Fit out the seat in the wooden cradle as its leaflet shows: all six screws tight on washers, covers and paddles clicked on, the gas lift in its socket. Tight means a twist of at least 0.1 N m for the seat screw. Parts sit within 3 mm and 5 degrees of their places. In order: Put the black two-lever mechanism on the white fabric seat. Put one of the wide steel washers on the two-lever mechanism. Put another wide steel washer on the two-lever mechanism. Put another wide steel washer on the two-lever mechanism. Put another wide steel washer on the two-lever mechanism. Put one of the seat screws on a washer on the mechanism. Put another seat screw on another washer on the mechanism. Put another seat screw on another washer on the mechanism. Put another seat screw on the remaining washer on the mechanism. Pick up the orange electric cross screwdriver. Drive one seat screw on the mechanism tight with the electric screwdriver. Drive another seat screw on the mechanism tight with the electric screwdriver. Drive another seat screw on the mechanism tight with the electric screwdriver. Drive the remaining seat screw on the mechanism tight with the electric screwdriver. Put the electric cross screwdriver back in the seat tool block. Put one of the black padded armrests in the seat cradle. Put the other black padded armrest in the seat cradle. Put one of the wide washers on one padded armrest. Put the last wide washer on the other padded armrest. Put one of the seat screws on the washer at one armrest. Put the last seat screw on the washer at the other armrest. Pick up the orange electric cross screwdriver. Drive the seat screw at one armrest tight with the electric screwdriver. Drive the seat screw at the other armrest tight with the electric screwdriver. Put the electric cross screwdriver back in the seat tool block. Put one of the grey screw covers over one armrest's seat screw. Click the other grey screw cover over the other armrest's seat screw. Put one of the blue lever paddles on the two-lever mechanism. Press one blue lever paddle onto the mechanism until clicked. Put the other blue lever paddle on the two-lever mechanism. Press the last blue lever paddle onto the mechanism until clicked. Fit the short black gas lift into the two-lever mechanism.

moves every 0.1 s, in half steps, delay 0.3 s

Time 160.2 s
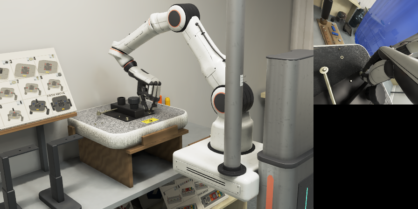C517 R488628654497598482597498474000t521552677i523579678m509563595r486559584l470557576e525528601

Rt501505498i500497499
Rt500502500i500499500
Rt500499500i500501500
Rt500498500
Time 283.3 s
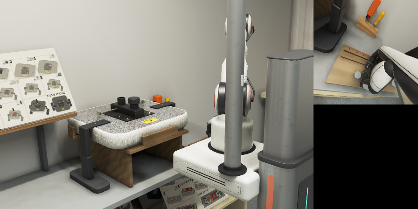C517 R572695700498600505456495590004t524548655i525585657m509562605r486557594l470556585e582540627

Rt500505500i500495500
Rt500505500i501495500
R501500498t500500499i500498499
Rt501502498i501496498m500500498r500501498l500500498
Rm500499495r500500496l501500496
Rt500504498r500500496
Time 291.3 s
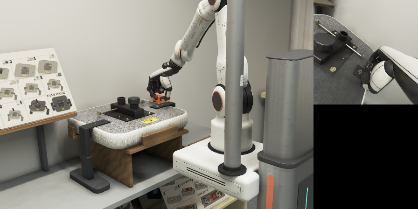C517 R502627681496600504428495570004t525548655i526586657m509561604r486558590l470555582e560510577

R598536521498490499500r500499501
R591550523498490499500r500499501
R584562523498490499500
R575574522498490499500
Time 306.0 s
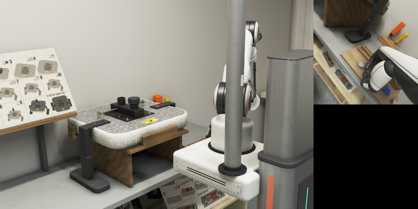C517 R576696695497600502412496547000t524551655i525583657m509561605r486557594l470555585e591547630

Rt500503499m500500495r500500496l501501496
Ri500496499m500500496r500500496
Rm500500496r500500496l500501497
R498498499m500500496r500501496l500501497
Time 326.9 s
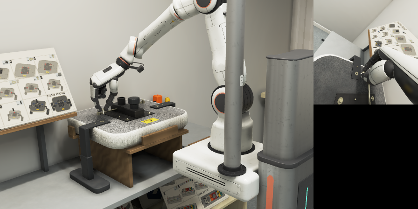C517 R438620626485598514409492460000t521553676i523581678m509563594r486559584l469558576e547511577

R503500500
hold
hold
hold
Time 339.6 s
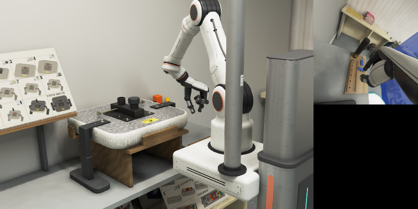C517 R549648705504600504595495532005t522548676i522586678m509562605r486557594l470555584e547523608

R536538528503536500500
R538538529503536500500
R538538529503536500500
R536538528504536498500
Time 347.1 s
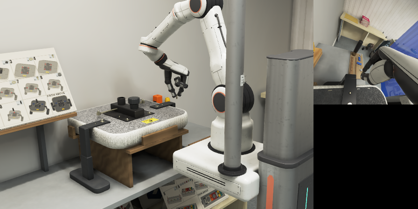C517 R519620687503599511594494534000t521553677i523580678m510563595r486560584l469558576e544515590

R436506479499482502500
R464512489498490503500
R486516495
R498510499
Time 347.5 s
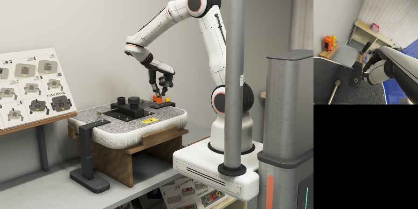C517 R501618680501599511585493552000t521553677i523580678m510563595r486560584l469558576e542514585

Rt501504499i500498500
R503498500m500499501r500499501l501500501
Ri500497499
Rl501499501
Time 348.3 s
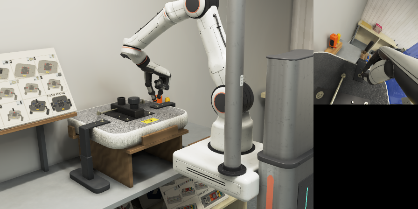C517 R497621679499599510584495554000t521553677i523581678m510562596r486559585l470557577e540515585

hold
hold
R501506498
R501516498498500499500
R501520498
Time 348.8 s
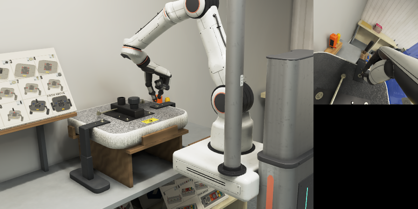C517 R497621679499599510584495554000t521553677i523581678m510562596r486558585l470557577e540515586

R502518501497500500500
R503510500
R503502500500500500500
hold
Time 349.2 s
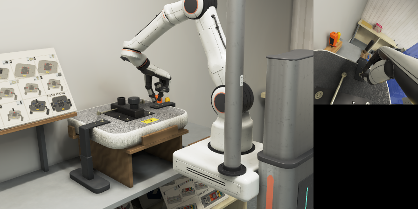C517 R497625679500600509584495554000t521553677i523581678m510562596r486558585l470557577e538516587

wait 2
R502500497
hold
R502500497
R501500498
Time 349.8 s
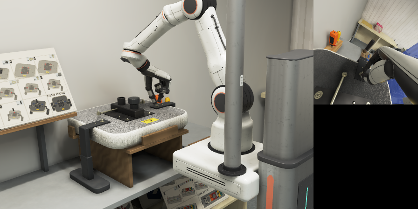C517 R497626679500600509584495554000t521553677i523581678m510562596r486558585l470557577e538516587

hold
R501500498
R503500500
R503502500
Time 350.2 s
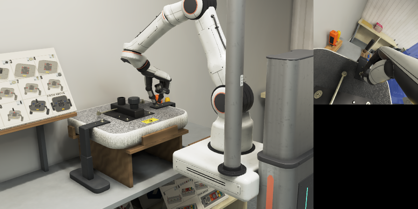C517 R498626678500600509584495554000t521553677i523581678m510562596r486558585l470557577e538516587

hold
R501500498
R501500498
R503502500
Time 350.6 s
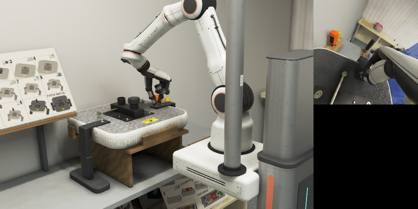C517 R498627679500600509584495554000t521553677i523581678m510562596r486558585l470557577e538516588

R503502500
R503502500
R500504500
R500504500
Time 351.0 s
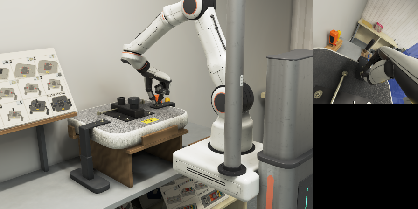C517 R498627679500600509584495554000t521553677i523581678m510562596r486558585l470557577e538516588

hold
hold
Rt501503499m500500501
Rt500501500i500499500
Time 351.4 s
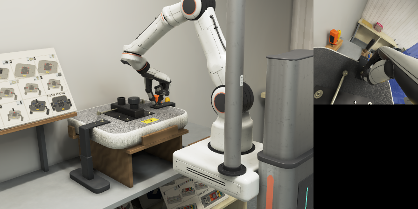C517 R497628679500600509584495554000t521553677i523581678m510562596r486558585l470557577e537517588

Rt500499500i500501500m500500499
Rt500499500i500501500m500500499
Rt500498500i500502500
Rt500498500i499503500
Rt500497500i499504500
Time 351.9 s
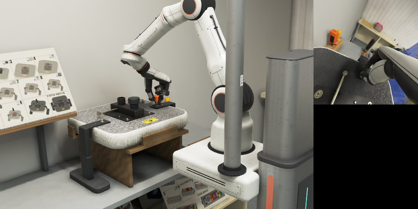C517 R497628679500600509584495554000t521552677i523582678m510562596r486558585l470557577e537517588

Rt500496500i499502500m500500503r500500503l500499502
Rt500497500i500501500r500500504
Rm499500503r500501505l500499502
R503498500m499500503r500500503l500500502
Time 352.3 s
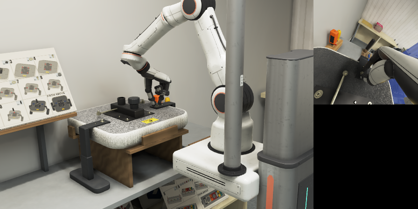C517 R497628679500600509584495554003t521549677i522585678m510562596r486558585l470557577e537517588

R503490500i500501500m499500503r500500503l500500502
R503480500m500500503l501500502
R501464498m500500503r500499502l501500502
R502456497m500500503l501500503
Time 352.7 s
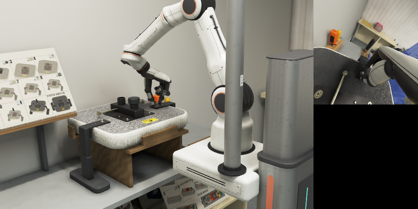C517 R497628679500600509584495554005t521547677i522585678m509562600r486559591l469556580e538516588

R502460497m500500503r500499501
R503474500
hold
hold
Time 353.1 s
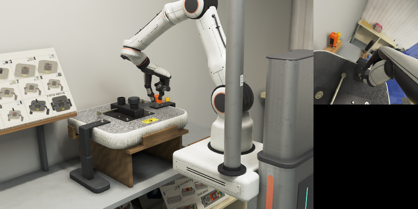C517 R497620679500600509584495554005t521547677i522586678m509562604r486558593l470556584e540515585

hold
R501498498
hold
hold
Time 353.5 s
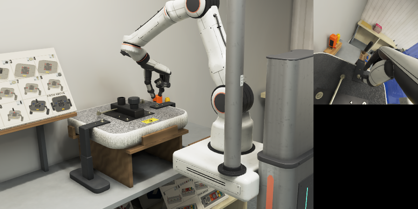C517 R497618679500600509584495554005t521547677i522586678m509562605r486557593l470556584e540515585

R501498498
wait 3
Rt500498500i500503501m500500501
Rt500486503i500518504m499501517
Rt500464503i502536504m498515545
Rt500450500i507548499m497554565
Rt501456497i509540496m498581552
Rt501471495i509526495m502559525
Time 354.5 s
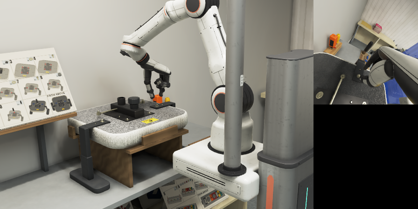C517 R497618679500600509584495554031t521531680i523606682m508563626r486557593l470556584e540515585

Rm503532502
Rm502514499
hold
hold
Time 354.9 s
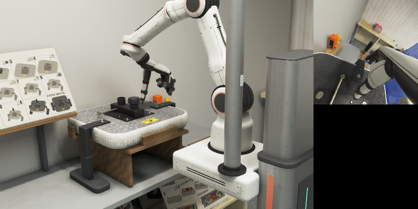C517 R497618679500600509584495554134t522487676i533647678m508638679r486557593l470556584e540515585

hold
R503500510t500510502i500495501m500493500
R503504527503498502500t500516502i500489501m500488500
R504510552505498503500t500515501i500489500m500488500
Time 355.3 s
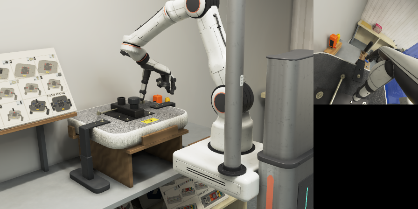C517 R497618679500600509584495554136t522484675i534648677m509649678r486557593l470556584e540515585

R505514572507496507500t499510500i500494499m500488500
R505516592509496509500t499509499i500493499m500488500
R507518601511496508500t500511500i500489500m500488500
R505520604513496509500t500511500i500489500m500488500
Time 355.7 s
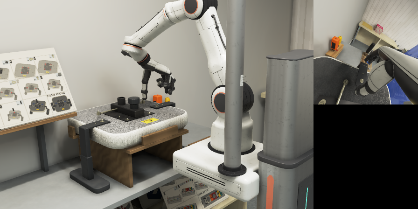C517 R497620687498599511583496555114t522500677i533635679m509637678r486557593l470556584e539516588

R503518606512496511500t500511500i500489500m500488500
R506518605513496509500t500509500i500489500m500488500
R506518605515496510500t500509500i500489500m500488500
R505520607515496510500t500509500i500488500m500489500
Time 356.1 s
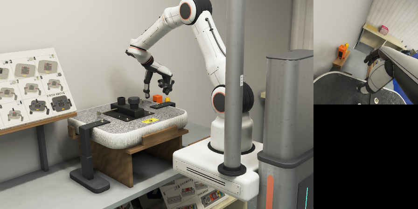C517 R497625712491598517582498558085t521514677i533622678m508619678r486557593l470556584e536523602

R505518607513496509500t500509500i500489500m500495500
R505520607513494509500t500502500i500495500m501497500
R505518604513494512500t500502500i500497500
R505518597512496511500i500498500m500498500
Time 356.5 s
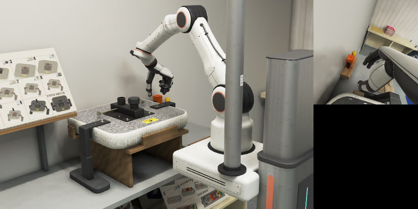C517 R498629736484596524580499560059t521526677i533607678m508605678r486557593l470556584e534532614

R505514582511498508500t500504499i500496499m500497499r500500497l500500497
R503510558511498505500t500501500i500499500m500499500r500500501l500500501
R502504536509498504500t500501500i500501500m500501500l500500501
R500498514
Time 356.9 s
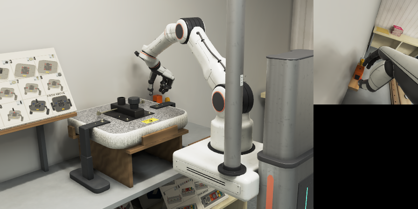C517 R498633756477593528578501562055t521527677i533604678m509604678r486557593l470556584e534541624

hold
hold
hold
R502506497500496500500
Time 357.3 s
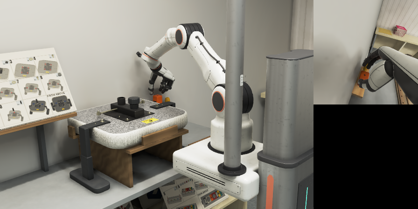C517 R498634763474591532578500563054t521529677i533604678m509604678r486557594l470556585e534547629

R506516495500494500500
R508534496500494500500
R505550496
R501562498
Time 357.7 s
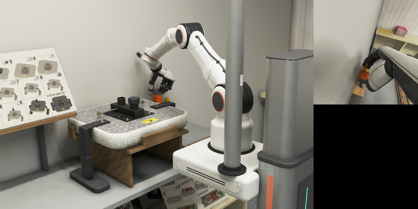C517 R498635763474591531576500565054t521529677i533604678m509604678r486557594l470556585e534547628

R501560498
R500546497
R502530497
R501514496
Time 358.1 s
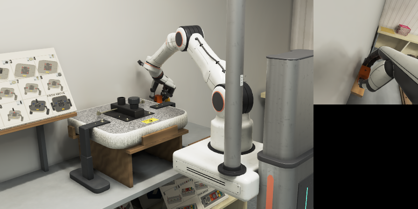C517 R499647762473591531575500566054t521529677i533604678m509604678r486557594l470556585e534550630

hold
R500496500
hold
R501498498t500503500i500497500m500498500
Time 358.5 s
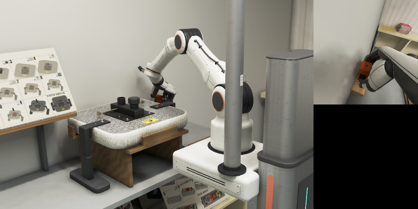C517 R499654762473591531575500566054t521529677i533604678m509604678r486557594l470556585e533553632

Rt500505500i500495500m500495500
Rt500505500i500495500
Rt500504500i500495500m500495500
Rt500504500i500495500m500495500
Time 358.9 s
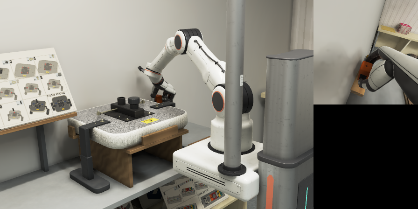C517 R499653762473591531575500566049t521531677i533601678m509602678r486557594l470556585e533553632

Rt500504500i500495500
Rt500499500i500495500m500495500
Rt500507498i500497499m500497499r500500499
Rt502524494i499490497m499491497r500500496l501500497
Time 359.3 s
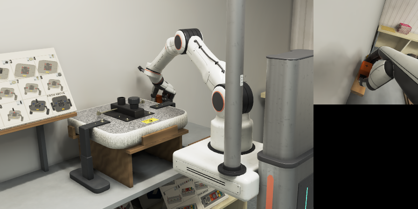C517 R499653762473591531575500566039t521535677i534596678m509596678r486557594l470556585e533553632

Rt504539488i498485495m499486494l501501496
Rt504541486i497481494m499483493r500500496
Rt504540486i497479494m499481493r500500496l501501496
Rr500500496
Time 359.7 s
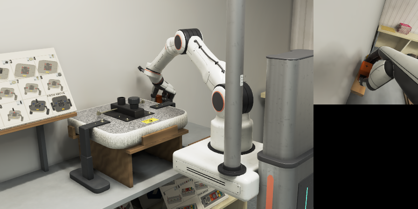C517 R499653762473591531575500566036t521537676i534594678m509595678r486557592l470556583e533553632

Rr500500496l500501497
Rr499501496l500501497
R501494498
R501484498m500481492r500501496l500501497
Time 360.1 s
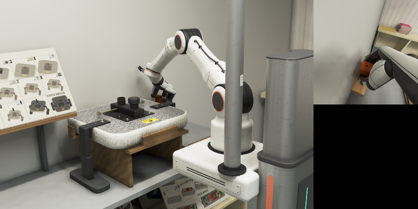C517 R499653762473591531575499566035t521538676i533594678m508595678r486557586l470557578e533553632

R501468498
R501440498r500501497l500501497
R501424496
R501420496r499502498
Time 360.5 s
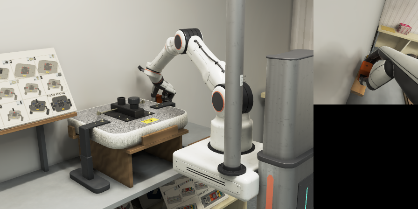C517 R499652762474591531575500566035t521538676i533594678m509595678r486558582l469558575e533553632

R500432493500498500500
R502442477500496500500
R504442456500494500500
R505432435500490500500
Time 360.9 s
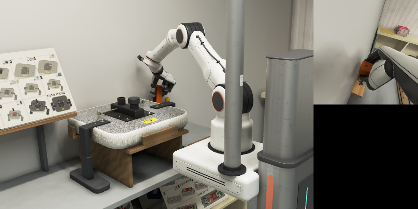C517 R499636762473591531575499566035t521538676i533594678m509595678r486560580l469559572e535545628

R506424423500490500500
R502420421499490502500
R499418423497488500500
R495416425498488499500
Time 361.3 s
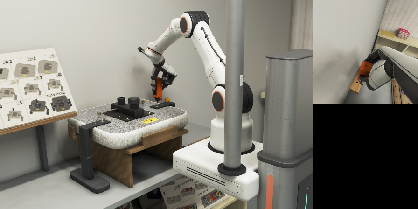C517 R499624752472591530571499570035t521538676i533594678m509595678r486560580l469559572e538535620

R493414424498488499500
R494422419497488500500
R494432412497488500500
R494442405497488498500
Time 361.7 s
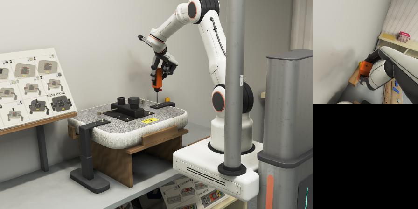C517 R499607735469591528565499576035t521538676i533594678m509595678r486560580l469559572e544521603

R496446399498488499500
R497454397497488500500
R500460397497488500500
R498464396497488500500
